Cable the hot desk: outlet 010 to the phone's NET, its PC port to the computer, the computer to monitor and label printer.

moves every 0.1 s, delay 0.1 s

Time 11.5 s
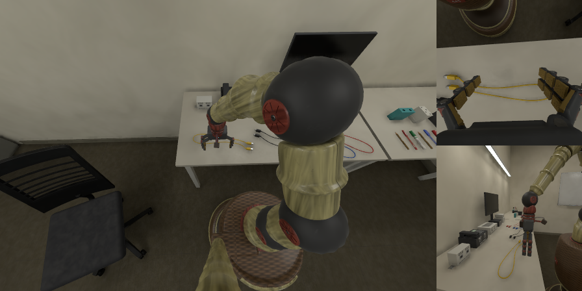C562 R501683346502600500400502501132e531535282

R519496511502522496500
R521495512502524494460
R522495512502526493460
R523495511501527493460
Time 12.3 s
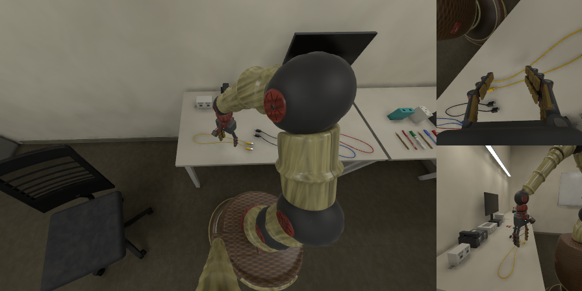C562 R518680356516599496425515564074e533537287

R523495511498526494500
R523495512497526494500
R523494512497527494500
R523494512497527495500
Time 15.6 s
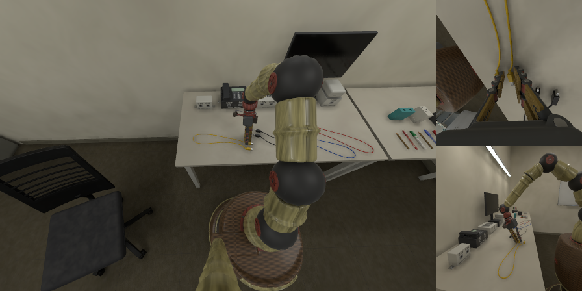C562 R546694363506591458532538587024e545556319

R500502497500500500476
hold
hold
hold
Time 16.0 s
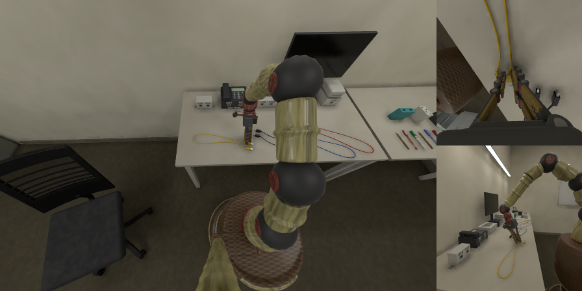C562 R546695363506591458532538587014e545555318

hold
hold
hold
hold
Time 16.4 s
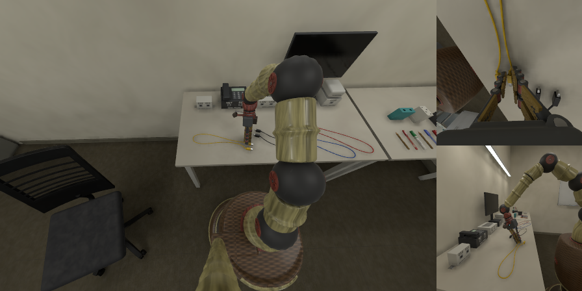C562 R546695363506591458532538587012e545556319

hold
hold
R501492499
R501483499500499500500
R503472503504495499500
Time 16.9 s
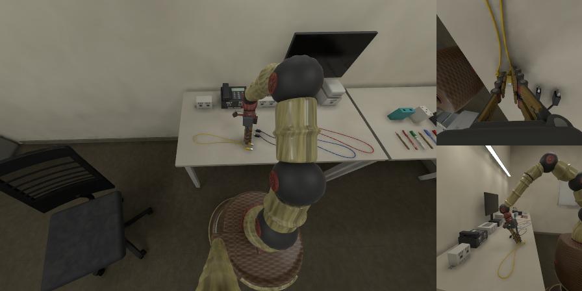C562 R546694362506591458532538587012e545555318

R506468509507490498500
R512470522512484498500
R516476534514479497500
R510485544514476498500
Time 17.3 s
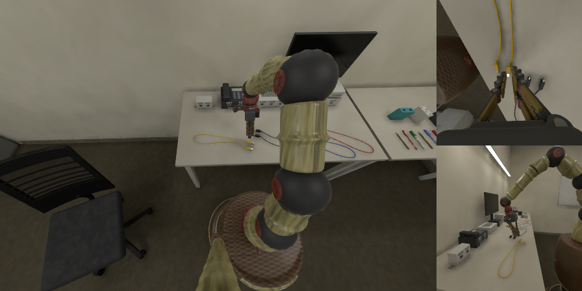C562 R550682369514595471518526595011e545548310

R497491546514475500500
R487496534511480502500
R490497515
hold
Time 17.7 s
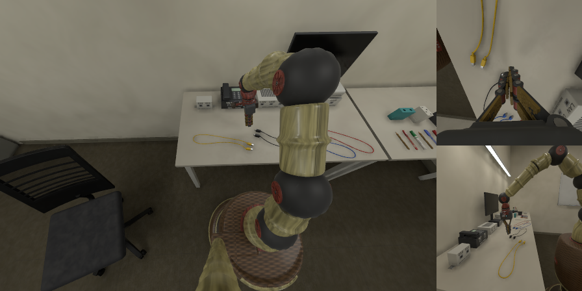C562 R548679384519598491489511599000e543546307

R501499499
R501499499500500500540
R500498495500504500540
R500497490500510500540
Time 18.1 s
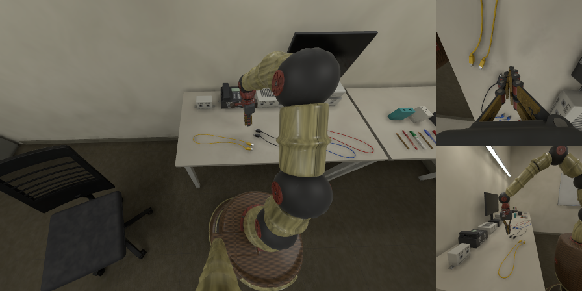C562 R548679384519598492489510599000e542546307

R500497484499517500540
R499497481497521500540
R499498478493524500534
R499499477490525501500
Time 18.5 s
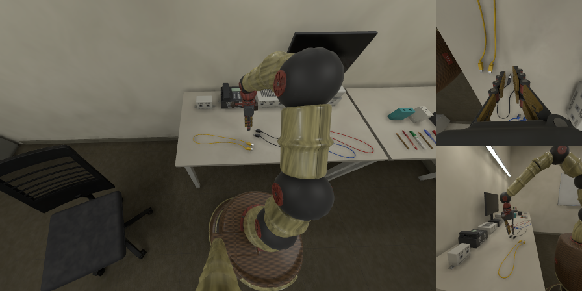C562 R547679378517597485513513598023e543545306

R499502477488520502500
R499505477487514503500
R500509480490508503500
R501512486494503503500
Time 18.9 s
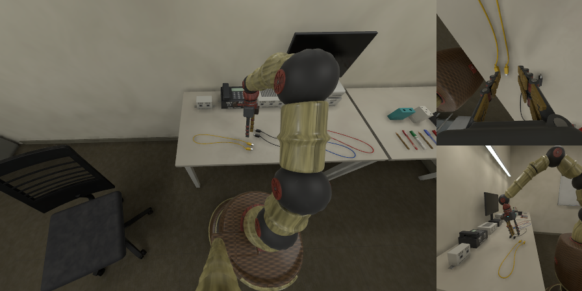C562 R546680369508594466537529588044e545548310

R501509492
R501503496
R501498499500500500500
hold
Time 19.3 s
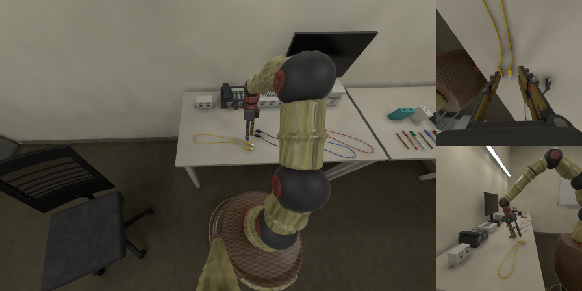C562 R546684366506593463537532587044e545550312

hold
R502505498499503500485
R504511496499506500500
R505516494498509500500
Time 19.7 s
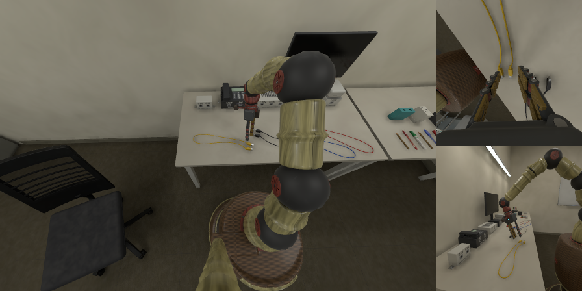C562 R547685366505592462539533586044e546550313

R504517494498510500500
R502516493499507500500
R502512494
R501507495
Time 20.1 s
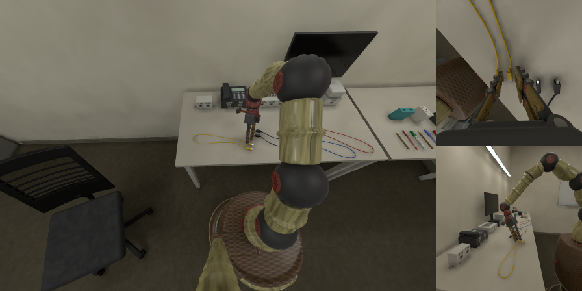C562 R548692364501591459548535580029e547554316

R501504496500500500494
R500504497
R499504496
R499504496
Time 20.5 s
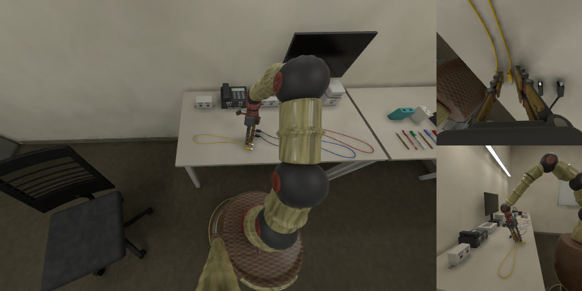C562 R548694363501592460549535580028e548555317

R498503496500500500473
hold
hold
hold
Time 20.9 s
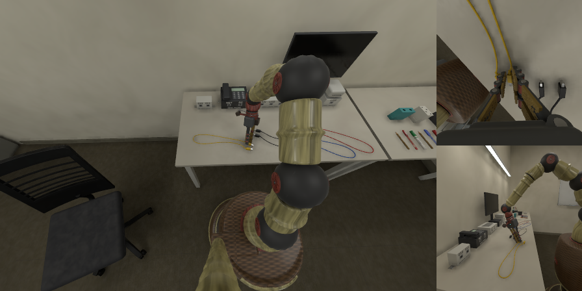C562 R547695362501592460549534580014e547555317

R501500498
hold
hold
hold
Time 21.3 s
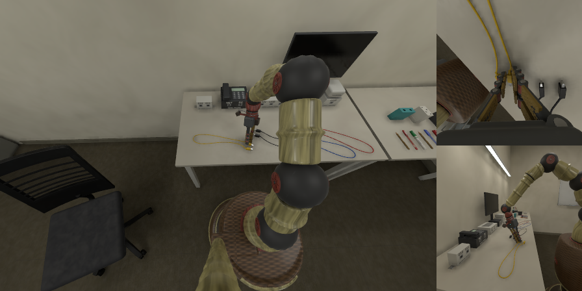C562 R548695362501592460549534580012e547555317

R501500498499500500510
R501500498499500500507
hold
hold
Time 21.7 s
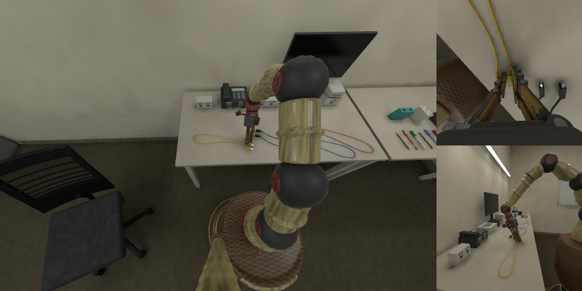C562 R548695362501591459549535580012e547555317

hold
hold
R500500498502499499500
R500500498507498498500
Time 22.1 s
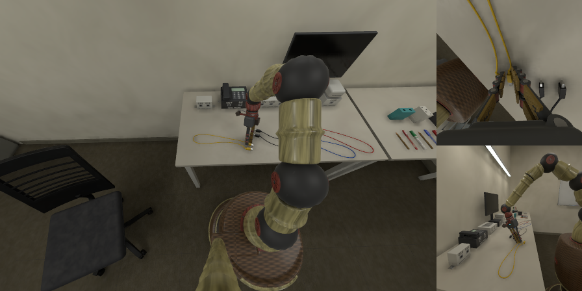C562 R548695362501592460549534580019e547555317

R500500497508498497480
hold
hold
hold
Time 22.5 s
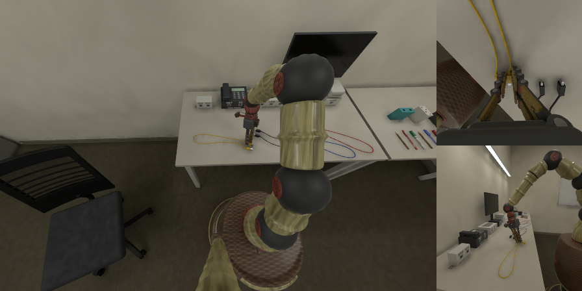C562 R547695362505594467548527584013e546552314

hold
hold
hold
hold
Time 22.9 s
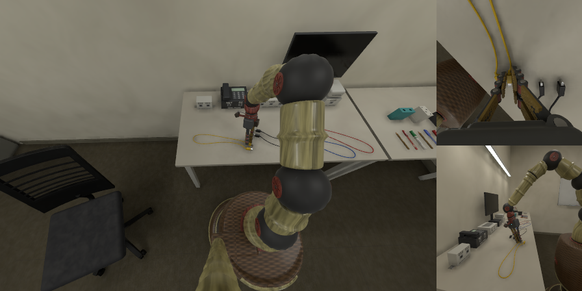C562 R547695362505594467548527584012e546552314

R501492500
R501483501501499500500
R501474505503495498500
R501470510506490496500
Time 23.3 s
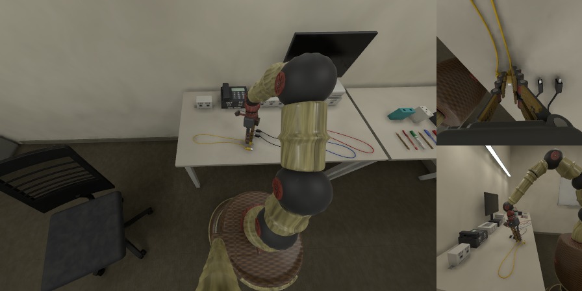C562 R547692362505594468547526584012e546551312

R500473521509483494500
R500479533510478493500
R499489542509474493500
R500496547508473494500
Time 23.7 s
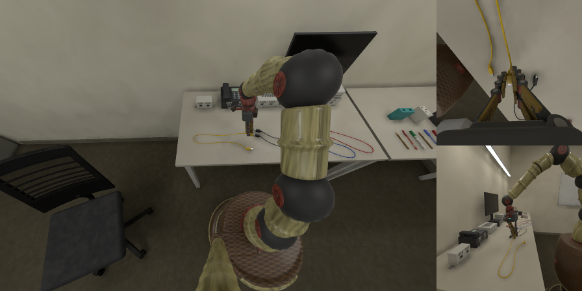C562 R547682373520596482526512596012e543546306

R500500549506472497500
R499499549506472500500
R494499549506472505500
R487499545507473508500
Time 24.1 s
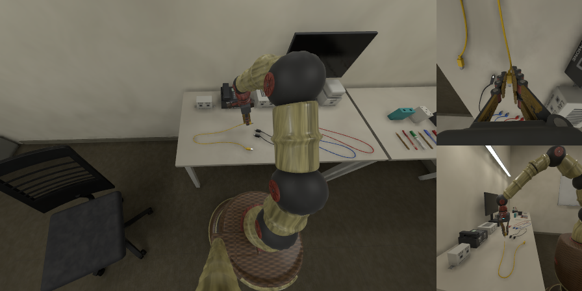C562 R547682392526597499488504599012e540549310

R475501535508474512500
R464502523509476515500
R458502510511479517500
R457501502513481519500
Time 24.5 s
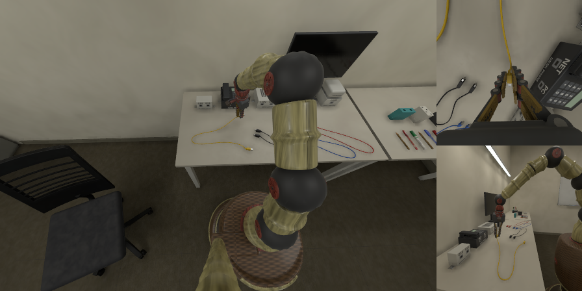C562 R535684405508599515455490589012e540550312

R462500498513484519500
R468499499513486518500
R472500500512488517500
R474500499512489516500
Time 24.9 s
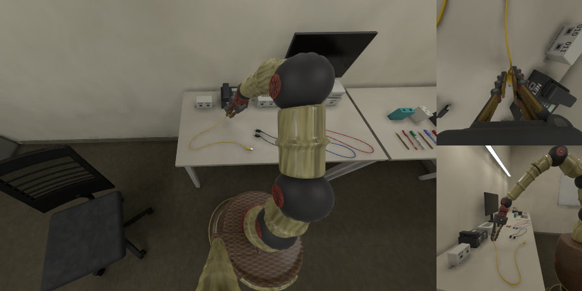C562 R520684406480593530443463573012e542548308

R475499499513490515500
R473499498514489517500
R470499498516488519500
R469499499517487521500
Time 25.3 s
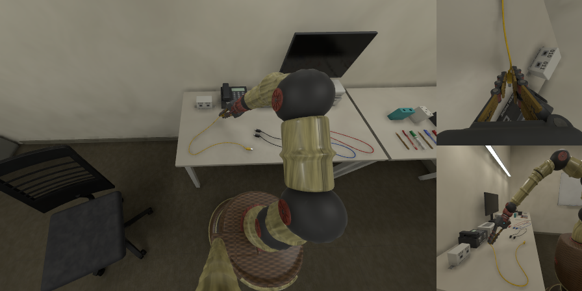C562 R509685405455580540443440556012e544553304

R468499500518486521500
R468499500517485521500
R468499499516485520500
R468498498515484521500
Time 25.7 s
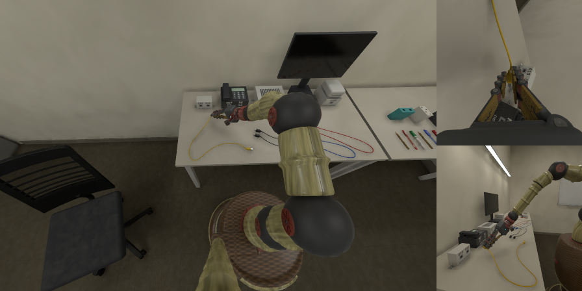C562 R495685406428554544454416529012e546568304

R466499498514483521500
R467501502511483521500
R469504505508483520500
R477507510506483518500
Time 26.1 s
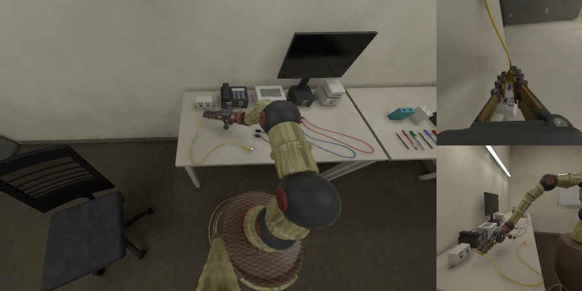C562 R481686406408526531475403506012e546584316

R488510515503484516500
R497509519501488512500
R501506519500494506500
R501501513
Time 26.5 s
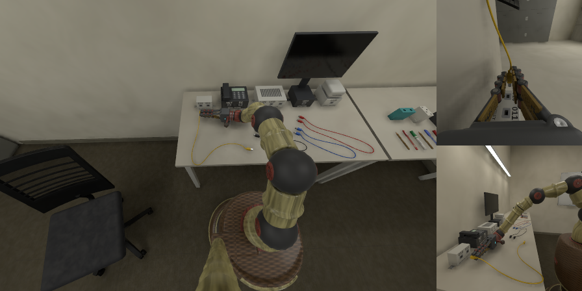C562 R476691412401506512493400499012e546606331

R501497505
Re499515494
R501498500
hold
